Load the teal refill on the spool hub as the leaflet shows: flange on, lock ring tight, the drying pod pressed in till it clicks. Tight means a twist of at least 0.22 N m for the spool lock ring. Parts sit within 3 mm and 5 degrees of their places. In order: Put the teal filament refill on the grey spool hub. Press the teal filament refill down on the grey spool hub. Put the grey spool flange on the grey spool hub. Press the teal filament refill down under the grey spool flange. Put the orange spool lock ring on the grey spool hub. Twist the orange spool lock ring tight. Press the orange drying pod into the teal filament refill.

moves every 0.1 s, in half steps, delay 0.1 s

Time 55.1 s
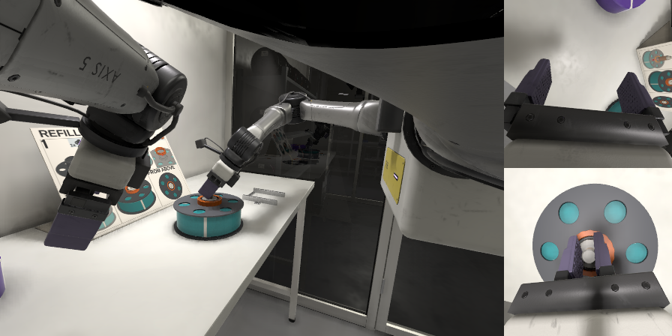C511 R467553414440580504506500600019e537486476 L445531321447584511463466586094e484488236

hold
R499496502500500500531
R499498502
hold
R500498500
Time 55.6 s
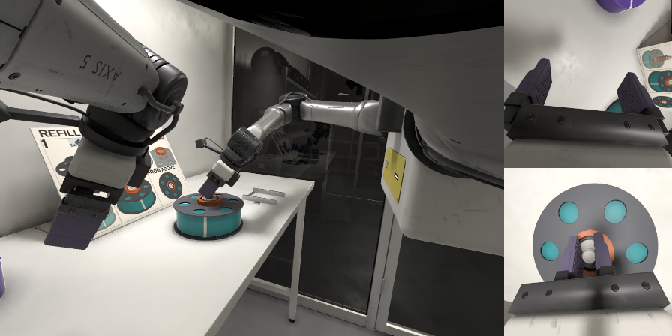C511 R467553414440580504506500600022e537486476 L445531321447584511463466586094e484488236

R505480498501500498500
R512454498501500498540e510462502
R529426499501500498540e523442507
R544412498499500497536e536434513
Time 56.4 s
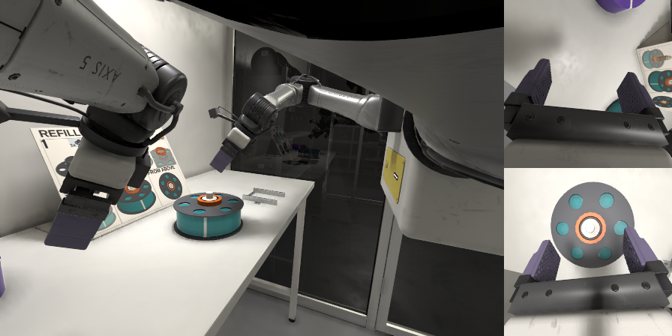C511 R479529413442581504506500600094e546470479 L445531321447584511463466586094e484488236

R522472498
hold
R501500498
hold
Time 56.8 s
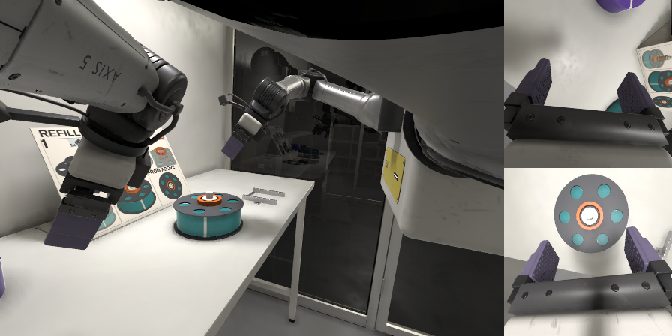C511 R485522413444583504506500600094e550466481 L445531321447584511463466586094e484488236

hold
hold
hold
hold
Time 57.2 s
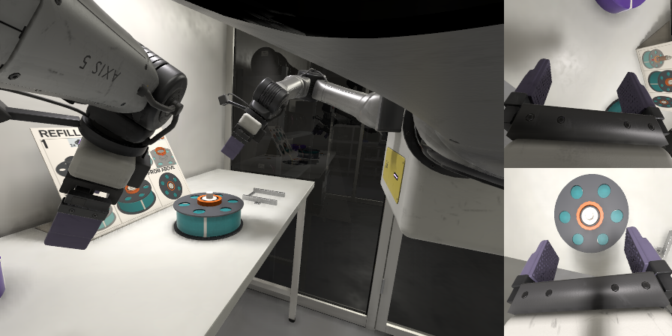C511 R485522413444583504506500600094e550466481 L445531321447584511463466586094e484488236

hold
hold
hold
hold
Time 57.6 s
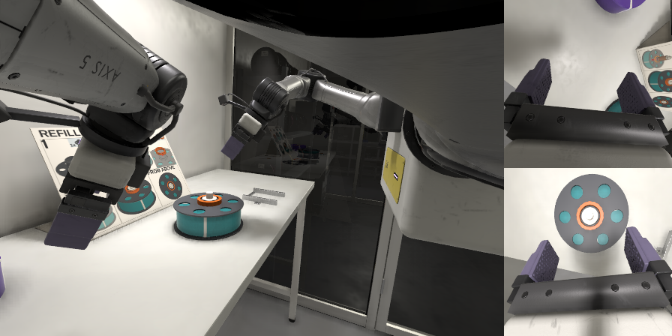C511 R485522413444583504506500600094e550466480 L445531321447584511463466586094e484488236

done
